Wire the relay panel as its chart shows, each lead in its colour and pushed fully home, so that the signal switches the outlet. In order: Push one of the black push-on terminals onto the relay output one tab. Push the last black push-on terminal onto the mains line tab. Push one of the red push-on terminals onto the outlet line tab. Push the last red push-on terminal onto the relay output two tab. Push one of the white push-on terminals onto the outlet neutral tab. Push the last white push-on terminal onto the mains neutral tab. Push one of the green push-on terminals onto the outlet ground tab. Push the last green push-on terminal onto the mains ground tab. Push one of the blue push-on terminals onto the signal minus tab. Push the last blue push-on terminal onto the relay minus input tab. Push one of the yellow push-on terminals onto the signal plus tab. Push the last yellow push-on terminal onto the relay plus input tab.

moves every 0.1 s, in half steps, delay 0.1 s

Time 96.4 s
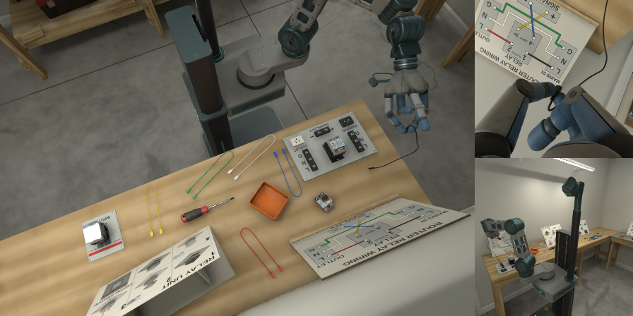C568 R604710355506558418599489500002t500491658i476500599m500512658r374500636e552664455

R506562575507526502500
R503564577507526502500
R498566578507524502500
R492566580507524502500
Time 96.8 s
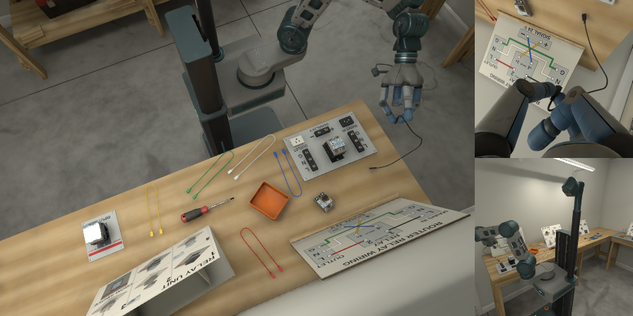C568 R605724370491561421598490481002t500491658i476500599m500512658r374500636e561667459

R491568581508524504500
R489570580508524504500
R487568580508522504500
R484564579509522505500
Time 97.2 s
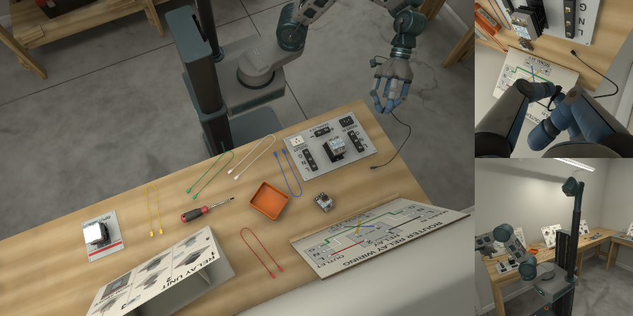C568 R603738388477564427593492465002t500491658i476500599m500512658r374500636e568671465

R483560578511520507500
R483556575513518507500
R481552569513518507500
R481548566513518507500
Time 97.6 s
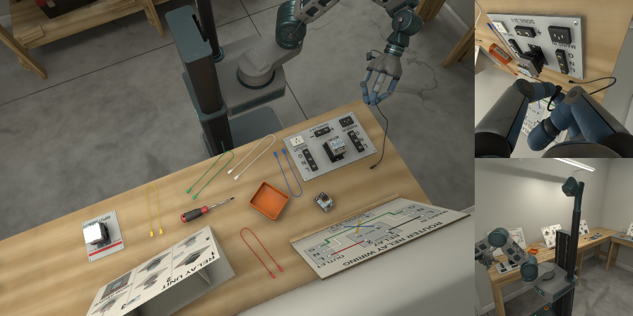C568 R599751404465567435587499451002t500491658i476500599m500512658r374500636e574676470

R487538551509514505500
R490526536508508504500
R494514518
R497506505503502500500
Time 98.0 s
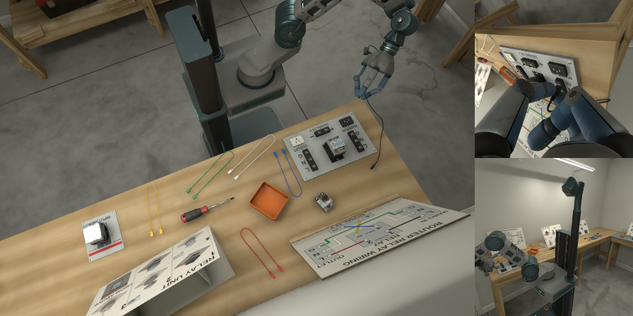C568 R596759416456570443582506443002t500491658i476500599m500512658r374500636e577679473

hold
hold
hold
hold
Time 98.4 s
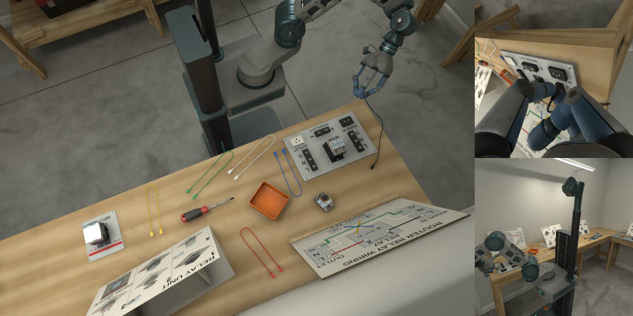C568 R595760416456570444582506443002t500491658i476500599m500512658r374500636e577679473

hold
hold
hold
hold
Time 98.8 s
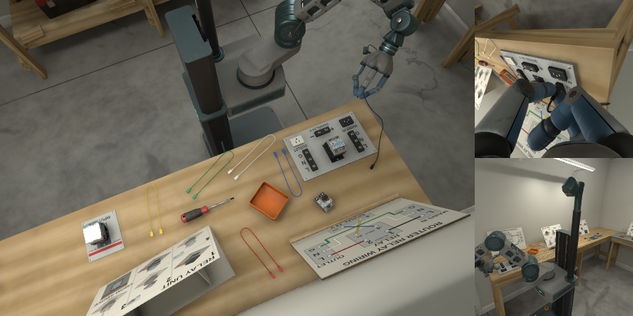C568 R595760416456570445582506443002t500491658i476500599m500512658r374500636e577679473

hold
hold
hold
hold
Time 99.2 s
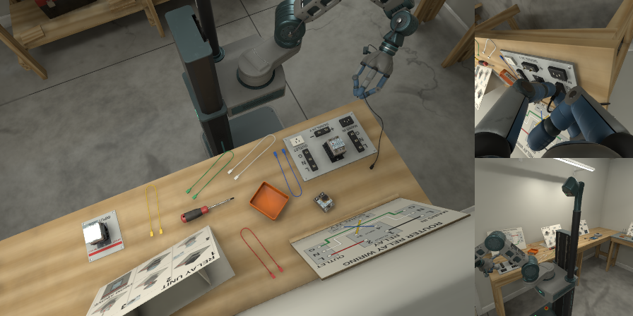C568 R595760416456570445582506443002t500491658i476500599m500512658r374500636e577679473

hold
hold
hold
hold
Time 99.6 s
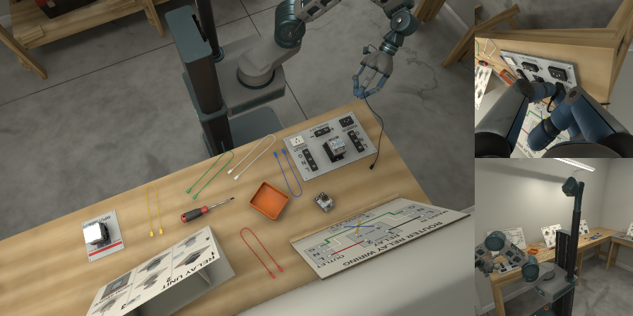C568 R595760416456570445582506443002t500491658i476500599m500512658r374500636e577679473

hold
hold
hold
hold
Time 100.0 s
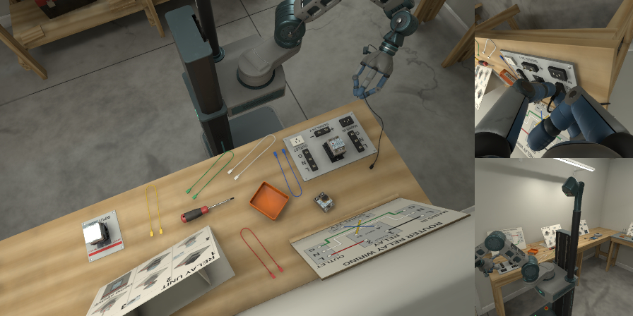C568 R595760416456570445582506443002t500491658i476500599m500512658r374500636e577679473

hold
hold
hold
hold
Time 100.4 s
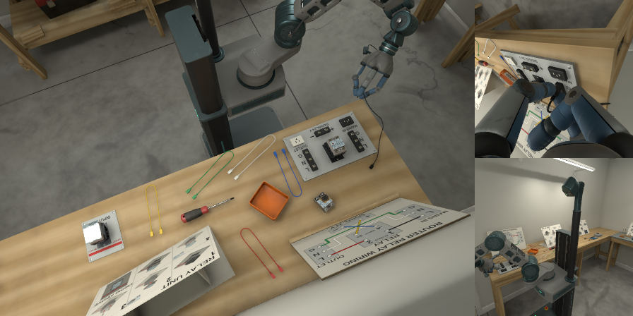C568 R595760416456570445582506443002t500491658i476500599m500512658r374500636e577679473

hold
hold
hold
hold
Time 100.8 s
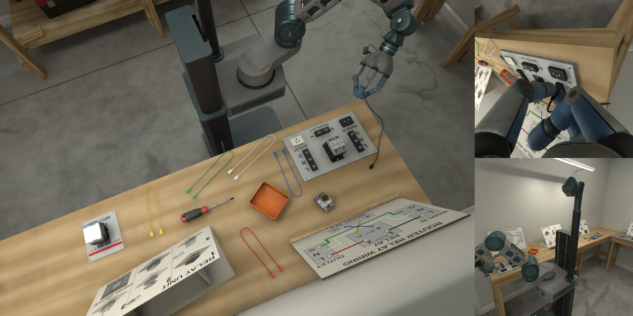C568 R595760416456570445582506443002t500491658i476500599m500512658r374500636e577679473

hold
hold
R497506505
R494514512501502502500
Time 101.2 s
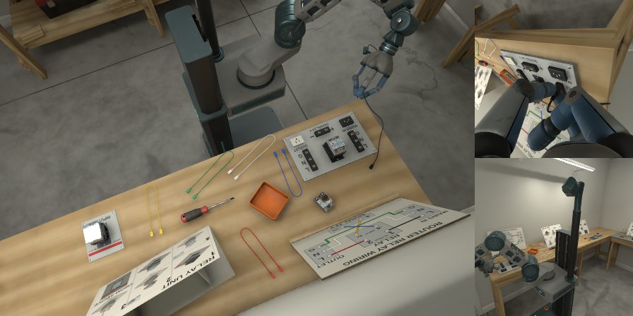C568 R595760416456570445582506443002t500491658i476500599m500512658r374500636e577679473

R489526524504502502500
R486536534507504502500
R483544539507504502500
R481546538507504502500
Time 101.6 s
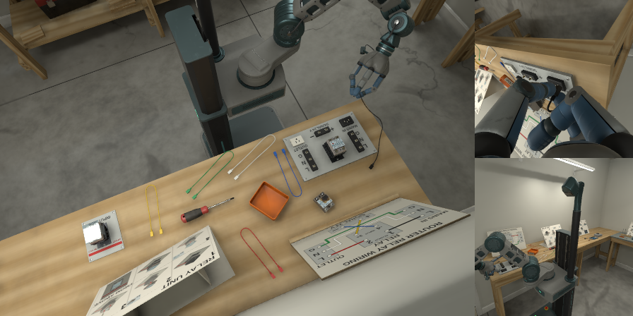C568 R593765421454571447581509441002t500491658i476500599m500512658r374500636e577680475

R485544532507502502500e498518517
R489542524505502503500
R494538515504500502500
R498532507503500500500
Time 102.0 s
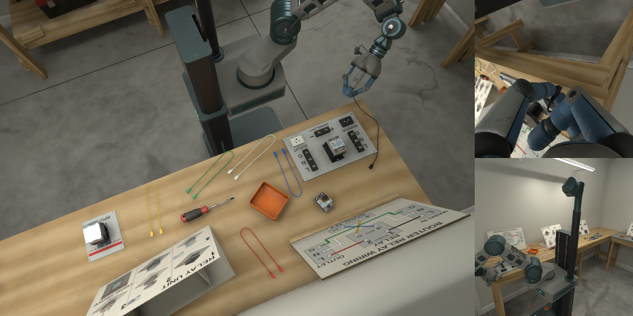C568 R590775428451572451579513440002t500491658i476500599m500512658r374500636e578684479

R498522504
R500514503
hold
R500502500
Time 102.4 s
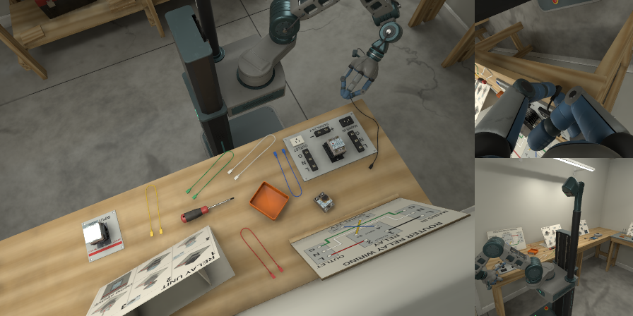C568 R589780429451572452579514440002t500491658i476500599m500512658r374500636e579686479

hold
hold
hold
hold
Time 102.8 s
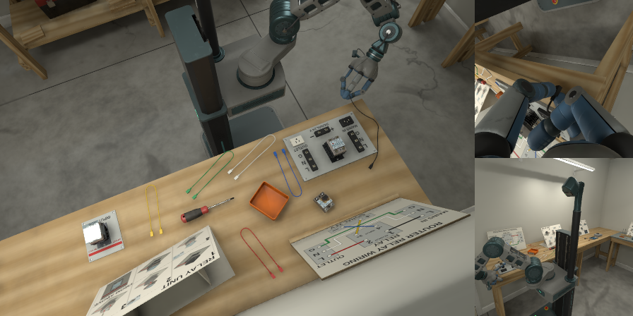C568 R589780429451572452579514440002t500491658i476500599m500512658r374500636e579686479

Rt500490500m500507500
Rt500491499
Rt500491499
Rt500490499m500506500
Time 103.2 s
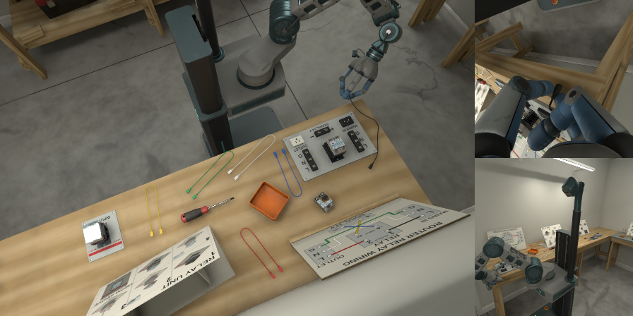C568 R589780429451572452579514440012t500484658i476500599m500515658r374500636e579686479

Rt500490500m500506499
Rt500493500m500506499
Rt500498501m500506500
hold
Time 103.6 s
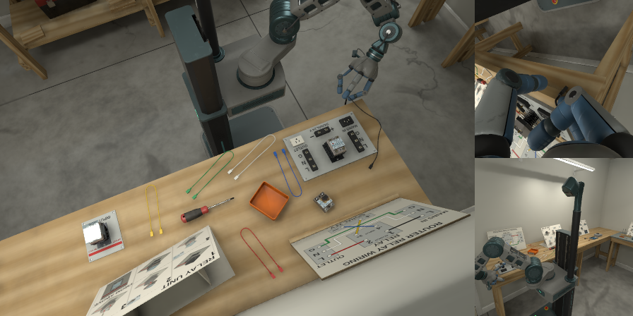C568 R589780429451572452579514440030t500473657i476500599m500522657r374500636e579686479

hold
hold
hold
hold
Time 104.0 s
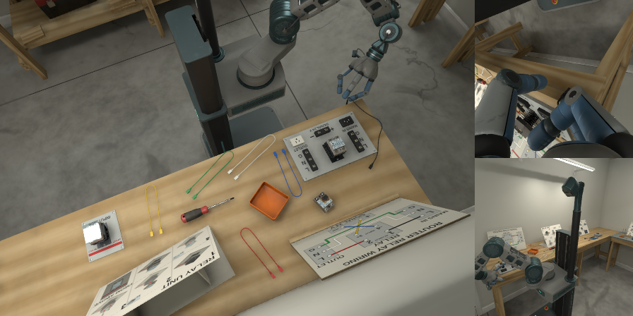C568 R589780429451572452579514440033t500474658i476500599m500526658r374500636e579686479

hold
hold
hold
R504500502
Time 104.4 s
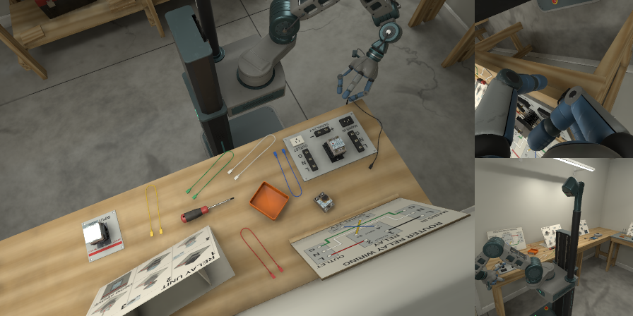C568 R589780429451572452579514440033t500474658i476500599m500526658r374500636e579686479

R507500505
R513498510
R517498515503498500500
R518498519504492499500
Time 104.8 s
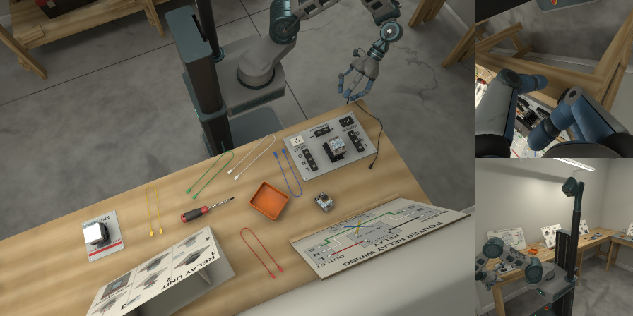C568 R591780430451572452579514440033t500474658i476500599m500526658r374500636e580687479

R515496522508484497500
R507494525511472494500
R500496526515462493500
R492500516517456492500
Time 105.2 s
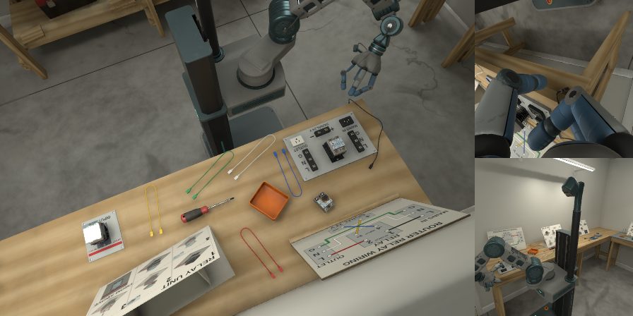C568 R594779435458576450586515451033t500474658i476500599m500526658r374500636e576684482

R487502503518454493500
R481508489519454492500
R478514479521452491500
R476516473520452489500
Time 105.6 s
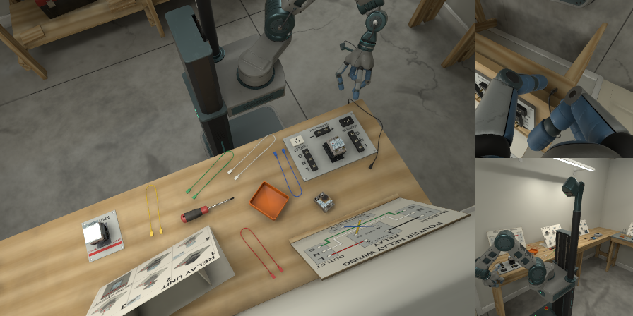C568 R592781435482585451598514488033t500474658i476500599m500526658r374500636e559673482

R475514472517452489500
R476514476513454490500
R478512479510458490500
R485510484507468492500e464494487
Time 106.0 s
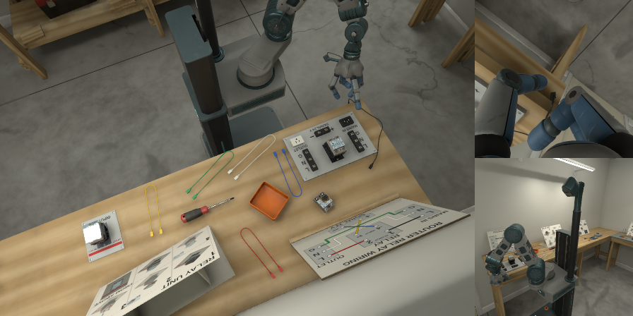C568 R588784430501590457598508520033t500474658i476500599m500526658r374500636e550668477

R490506487503478495500
R493502495
hold
hold
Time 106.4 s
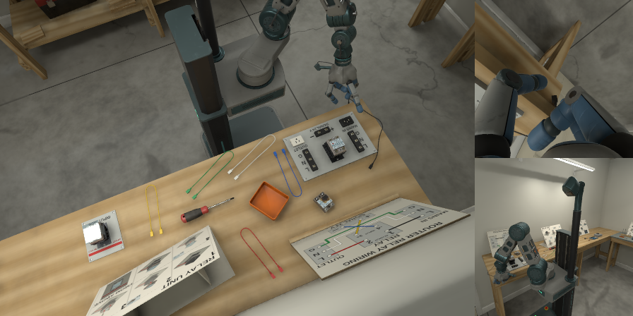C568 R586785428513591461593503537033t500474658i476500599m500526658r374500636e545666475

R500500500500500500500
hold
hold
R495500504
